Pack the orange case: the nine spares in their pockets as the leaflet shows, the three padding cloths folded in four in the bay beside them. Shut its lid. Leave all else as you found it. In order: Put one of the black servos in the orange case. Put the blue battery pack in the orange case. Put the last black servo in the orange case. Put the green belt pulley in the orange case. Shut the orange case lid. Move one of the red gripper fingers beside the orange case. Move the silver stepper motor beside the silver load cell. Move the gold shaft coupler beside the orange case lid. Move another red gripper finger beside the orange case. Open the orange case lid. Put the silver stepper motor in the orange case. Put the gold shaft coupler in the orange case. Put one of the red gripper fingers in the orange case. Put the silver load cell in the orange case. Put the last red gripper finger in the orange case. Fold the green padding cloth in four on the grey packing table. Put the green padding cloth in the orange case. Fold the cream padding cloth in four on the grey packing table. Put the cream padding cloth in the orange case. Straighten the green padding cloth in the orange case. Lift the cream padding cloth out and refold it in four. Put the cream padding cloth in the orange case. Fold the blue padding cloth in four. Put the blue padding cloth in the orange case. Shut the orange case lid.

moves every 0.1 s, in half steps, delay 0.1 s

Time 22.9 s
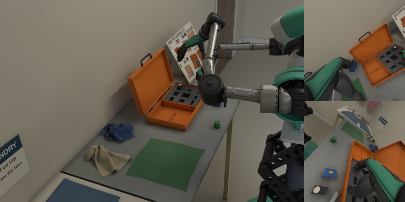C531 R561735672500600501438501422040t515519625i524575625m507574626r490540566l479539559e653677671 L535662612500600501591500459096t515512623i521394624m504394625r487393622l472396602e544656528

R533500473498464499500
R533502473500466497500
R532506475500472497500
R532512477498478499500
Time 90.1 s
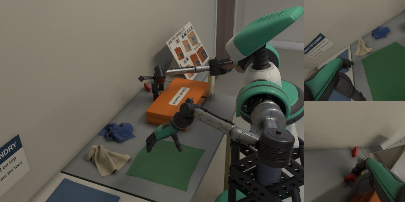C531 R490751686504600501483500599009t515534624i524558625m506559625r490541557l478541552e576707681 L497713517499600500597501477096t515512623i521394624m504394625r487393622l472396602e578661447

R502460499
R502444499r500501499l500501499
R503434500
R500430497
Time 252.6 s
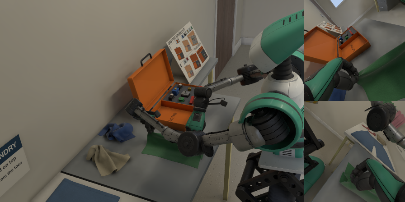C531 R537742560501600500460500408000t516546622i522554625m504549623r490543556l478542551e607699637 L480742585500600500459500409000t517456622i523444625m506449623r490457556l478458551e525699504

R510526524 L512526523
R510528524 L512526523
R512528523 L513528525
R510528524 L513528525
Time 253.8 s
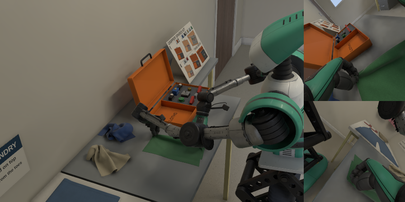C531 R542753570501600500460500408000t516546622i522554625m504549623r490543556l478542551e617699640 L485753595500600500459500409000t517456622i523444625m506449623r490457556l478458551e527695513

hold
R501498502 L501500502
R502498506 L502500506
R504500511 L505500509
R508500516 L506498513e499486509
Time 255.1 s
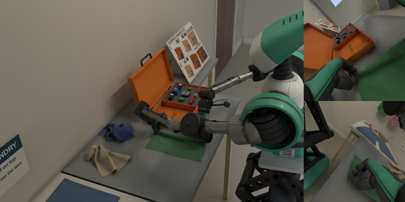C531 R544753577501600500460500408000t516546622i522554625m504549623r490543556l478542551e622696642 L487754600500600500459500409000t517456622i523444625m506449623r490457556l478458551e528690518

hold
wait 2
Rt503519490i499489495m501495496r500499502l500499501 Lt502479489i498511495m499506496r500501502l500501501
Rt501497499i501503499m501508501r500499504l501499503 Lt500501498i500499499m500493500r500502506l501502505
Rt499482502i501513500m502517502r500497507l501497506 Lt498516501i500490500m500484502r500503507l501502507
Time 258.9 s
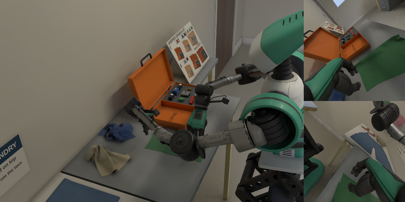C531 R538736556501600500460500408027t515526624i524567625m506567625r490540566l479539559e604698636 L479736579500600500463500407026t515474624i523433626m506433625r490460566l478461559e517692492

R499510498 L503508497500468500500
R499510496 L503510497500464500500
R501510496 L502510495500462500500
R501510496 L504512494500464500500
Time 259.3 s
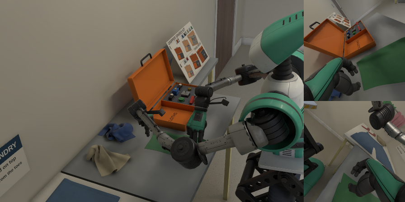C531 R537738555501600500460500408027t515526624i524567625m506567625r490540566l479539559e604699636 L479738579500600500484500401026t515474624i523433626m506433625r490460566l478461559e517695485

R499510498500502500500 L504512494500464500500
R499510498 L502510495500464500500
R499510498 L502510495500462500500
R501510496 L502510495500462500500
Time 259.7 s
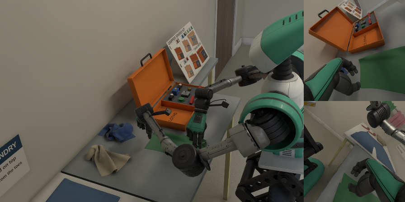C531 R537740554501600500459500409027t515526624i524567625m506567625r490540566l479539559e604700635 L480740577500600500510500400026t515474624i524433626m506433625r490460566l478461559e518698480

R499510496 L502510495500464500500
R499510496 L502510495500464500500
R499510498 L502510495500464500500
R499510498 L502512495500462500500
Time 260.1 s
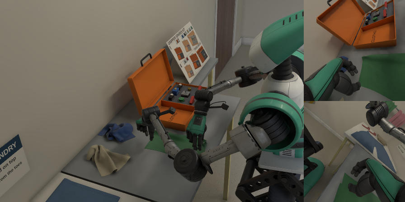C531 R537742554501600500459500409027t515526624i524567625m506567625r490540566l479539559e604700635 L480742576500600500535500406026t515474624i524433626m506433625r490460566l478461559e519701476

R499510496500502500500 L502510495500462500500
R499510496 L502510495500464500500
R499510496 L502512495500464500500
R499510498 L503512497500464500500
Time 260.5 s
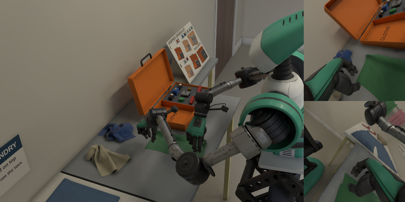C531 R537744553501600500458500409027t515526624i524567625m506567625r490540566l479539559e604701634 L480744575500600500558500418026t515474624i524433626m506433625r490460566l478461559e521703475

R501512497 L503514497499466498500
R501518497 L503518497498472501500
R499524498 L501524496498478501500
R497530499 L501528497500486500500
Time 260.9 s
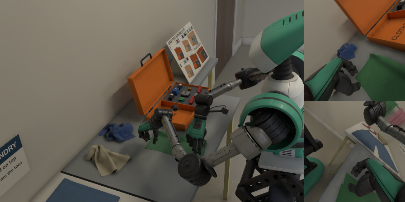C531 R537747553501600500458501409027t515526624i524567625m506567625r490540566l479539559e604702634 L481747574500600500575500434026t515474624i524433626m506433625r490460566l478461559e523706477

R500532500 L499530498
R500526500 L500526500500498500500
R500520500 L500520500
R500512500 L500510500
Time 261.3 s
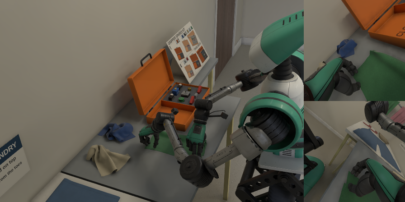C531 R537753553501600500458501409027t515526624i524567625m506567625r490540566l479539559e605704633 L481753574500600500579500439026t515474624i524433626m506433625r490460566l478461559e525709477

hold
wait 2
L500502500
R500502500
R500504500 L502504499
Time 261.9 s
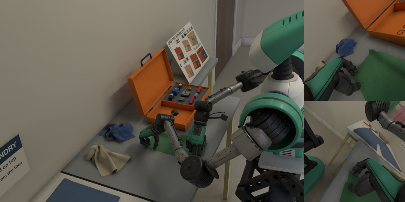C531 R537755553501600500458501409027t515526624i524567625m506567625r490540566l479539559e605705632 L481755574500600500579500439026t515474624i524433626m506433625r490460566l478461559e525709477

R500506500
R500506500t500502500m500499500 L500506500t500497499i500502499m500501499
R500506500t501509498i500497499m500496498r500500499l500500499 Lt501493498i500504499m500503499r500500499l500500499
Rt500502500i500499500m500499500l501500500 Lt500498500i500501500m500501500r500500501l501500500
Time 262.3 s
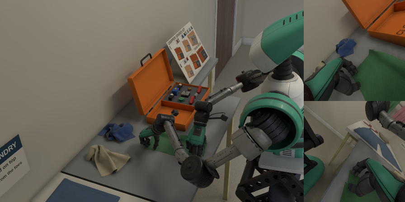C531 R537756553501600500459501409026t515526624i524567625m506567625r490540566l479539559e605705632 L481755574500600501579500439024t515472624i523434625m506433625r490460566l478461559e525709477

Rt501509498i499496500m500496499r500500498l500500499 Lt501494499i500503500m500503500r500500499l501500499
Rt501514496i499494499m500494498r500500497l501500497 Lt501490497i499505499m500505498r500500497l500500497
Rt502515495i499492498m500492497 Lt501488497i499506499m500506498r500500497l500500497
Rt502515495i499492497m500492497r500500497 Lt501488496i499507498m500506497r500500497
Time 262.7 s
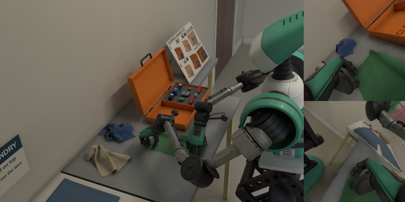C531 R537756553501600500459501409009t516538622i523562624m506561623r490540564l479539557e605705632 L481755574500600501579500439010t516463622i523438624m506438624r490460564l479460557e525709477

R500502500t501507498i500495499m500495499r500500497l501501498 L502504499t500493498m500504499r500500497l501499498
R500502500t500501500i500498500m500499500l500501498 L502504499t499512504i501495502m500496503r500500502l500501503
R500504500t499498502i500499501m500501502r500500497l500500498 L502504499i502491503r500500502l500501503
Rt499496503i500500501r500500497l500500498 Lt499513504i502490503r500501503
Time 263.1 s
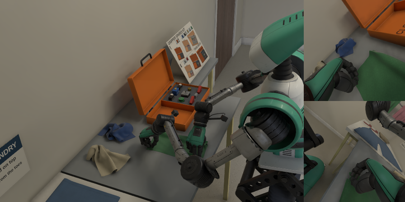C531 R537756553501600500459500409000t517544620i523558623m506556622r490540560l479540554e605705632 L481755574500600500579500439005t516461622i523443623m506440624r490460563l479461557e525709477

Rt499494503i500501501m500501502l500501498 Li502491503m500497501r500500502l500500502
Rm500501501l500501499 Lt499502501i502494503m500500501
Rt500494502i501503501m500503501r500500502l500500502
Ri501502501r499501505l500499505 Lt499499500i500498501m500501500
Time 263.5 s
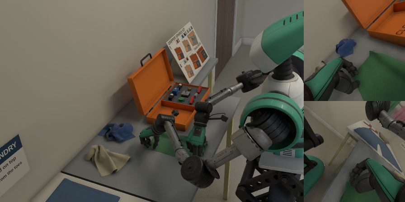C531 R537756552501600500459500409002t516540622i523558624m506557624r491540558l479540552e605705632 L481755574500600501579501439015t515468624i524439626m506437626r490460566l478461560e525709477

Rt499494502r500500505 L498508501t501490498i499504499m500505498r500500499l500500499
Rt500496502i501503501r500500506l500499505 Lt502482494i499508497m500509496r500500497l501500497
R501504502t500504499i500499500m500497499r500500503l500500502 L499506498t503476491i498511496m499512495
Rt501511496i499495499m500494498r500501499l500501499 Lt502483493r500500497l501499497
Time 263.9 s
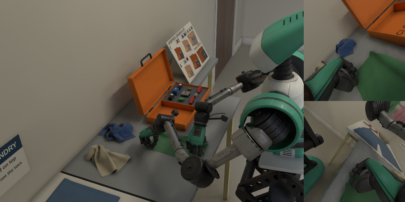C531 R537756552501600500459500409005t515539623i523559625m506559624r490540565l479539558e605705632 L481755574500600501579500439000t516457621i523445624m506444623r490460564l479461558e525709478

Rt502515494i499493498m499491497r500500497l501501497 Lt501491496i499505498m500504498r500500497l501499497
Rt502520491i498490496m499490496r500500497 Lt499511504i501497502m501494503r500500503l500500503
Rr500500497l501501498 Lt500503502i500500501m501498502r500500503l500500503
Rt502515493r500500497l500500498 L500504500t499509504i501497502m500497503r500500504l500500504
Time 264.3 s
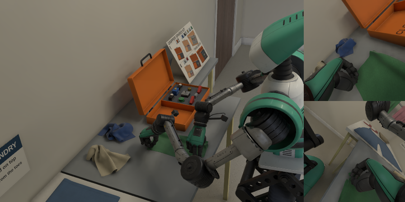C531 R537756552501600500459500409000t516546621i523556624m506554623r490540562l479540556e605705632 L481755574500600500579500439000t516456622i523445624m506445623r490460563l479461557e525709477

Rt502513494l500500498 Lt500500501i500499500m500500501l500500501
Rt504522488i498486494m500488494r500500497l500500498 L500506500t501490497i500504499m500505498r500499499l500500499
Rt504524486i498484493m500487493l500501498 Lt500498501i501502501m500504501r500500501l500500501
Rt504524486r500501498l500501498 Lt500499501i501501501l500500501
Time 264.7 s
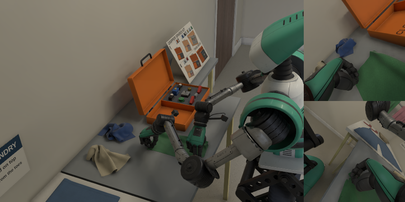C531 R537756552501600500459500409000t516549620i523556624m507552623r490540559l479540553e605705632 L481755574500600501579500439000t516456623i523447624m506446624r490460565l479461559e525709477

R500506500t503524486i496484493m497488493r500501498l500501498 Lt500500501i501502501m500503501
Lt500496500i500503500m500505500
Rt503525485i495484493m497487493r499501499 Lm500505500
R499504503i497483492 L500506500i500504500m500505500
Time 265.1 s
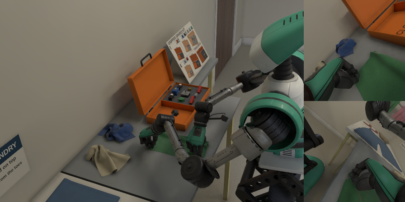C531 R537756552501600500459500409000t516550620i523556624m508552623r491541557l478541551e605705632 L481755574500600501579500439000t515458625i524449625m506449626r490460566l479461560e525709477

R499504503m498487493r499502499 Lt500495499i500504499m500504499
Rt504521487 Lt501483493i498507497m499509495r500499498l500500498
Rt504512493i496490496m500497499 Lt503469485i495513494m498515491r500500497
R500502500 Lt505460477i494517491m497519487l501500497
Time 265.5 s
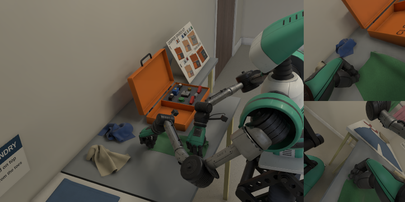C531 R537756553501600500459501409000t517561614i525548621m505542618r490543556l478542551e605706632 L481755574500600500579500439000t516456625i524451625m507452626r490460565l479461559e525709478

R500500500m500497499 L500500500m497518488r500500497
Rt502513492i496488495 Lt505463479i496519491r500500497l501499497
Rm500497499
Lt505465479r500500497l500500498
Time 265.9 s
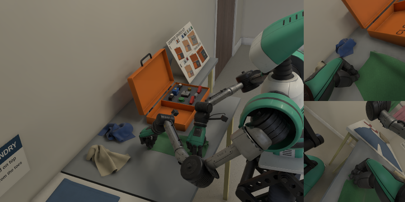C531 R537756553501600500459500409000t514562615i523549622m505541618r490543556l478542551e606706632 L481755574500600500579500439000t515453624i524450625m506454625r491460562l479460556e525709478

Ll500500498
Rm500497498 Li495519490r499500497l500500498
R500498500t504512492i496489495m500496498 L500500500l500499498
R501494502 L501496502r500499498l500499498
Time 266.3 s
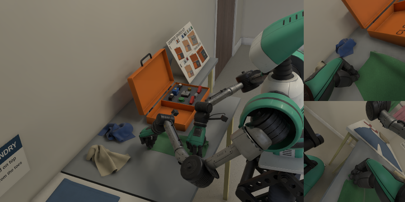C531 R537756553501600500458501409000t516562615i523549623m505541618r490543556l478542551e605705632 L481755574500600500579500439000t515453624i523450625m506454625r490460559l479460553e525709478

R501486504i497488494 L501488502
R502476506t505513491i499488494 L501478504i495519490r500499499l500499498
R504466507 L504472507r499499499
R506460511 L506466511r499499499
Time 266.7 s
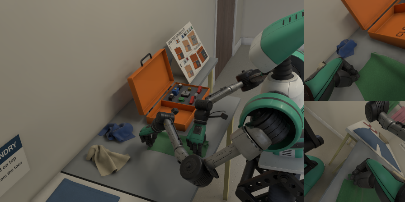C531 R537753553501600500458500409000t514562616i520547622m505538617r490543556l478542551e606705633 L481752575500600500579500439000t515453624i523450625m506454625r490459557l478459551e525709478

R507458514 L508462516r500498499
R508458518 L508460518t500504500i500499500m500496500r500499501l501501502
R510460522 L512462521t499505500i501499501m500495501r500501505l501502504
R510460522t505512492i500490496m499500500r500501499l500501499 L512462523t499502499m499496501r500502506l501502506
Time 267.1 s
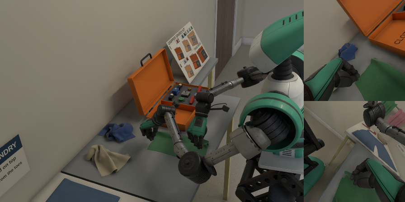C531 R538745557501600500458500409000t514562616i520547622m505538617r490543556l478542551e607701635 L482745578500600500579500439000t516454624i524448626m506452625r490458557l478459552e524707480

R510462524t503504498i501495497m499504502r500501498l500501498 L513460525t499493496i499505498m499502499r500500501l500500501
R510462524t501497503i501499499m499508503 L513462525t499498499i499503499m499500500r500499498
R511464526t496489507i499503500m499509504r500501498l500501498 L513464527r500499498
R512466528t498482509i501506501m500511505 L514466529
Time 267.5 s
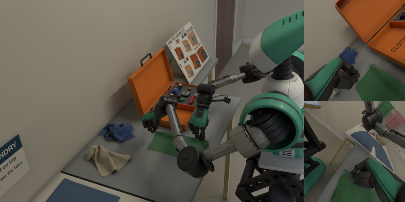C531 R540737561501600500458500409000t515562616i524549622m505542618r490544554l478543549e610697639 L485737583500600500579500439000t516455623i525448626m505451625r490458559l478459554e523705485

R512468530r500500502l501499502 L515468533r500500501l501500501
R514472533t498484507r500499504l501498504 L515470533
R516474535t497484506m499507503r500498505l501498505 L516472535
R517476537i501502501r500498504 L517474537
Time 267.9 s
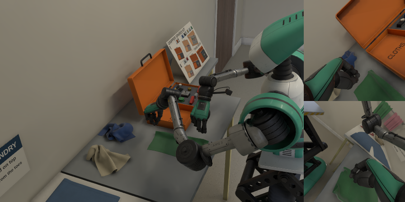C531 R543731568501600500458500409000t516560619i525552622m505546620r490543557l478542551e614693642 L488731590501600500579500439000t515456623i525449626m505451625r490458560l479459554e522702492

R516478535t496484506l501499502 L516476535
R513480532i502502502 L517480532e499484528
R510484524t496485505i502503502r500500501 L513484525
R506488517l500500501 L508488518
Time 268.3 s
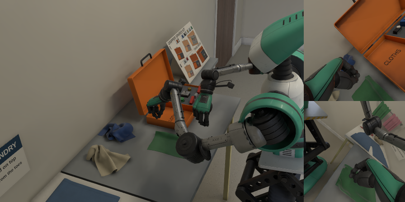C531 R546726574501600500458500409000t516558620i526552623m504547620r490541560l479540554e620689645 L491726597500600500579500439000t515456623i525449626m505451625r490458560l479459554e523700499

R503492509t496486504 L503492509
L501496504
R501500502 Lm500499500
hold
Rt495487504
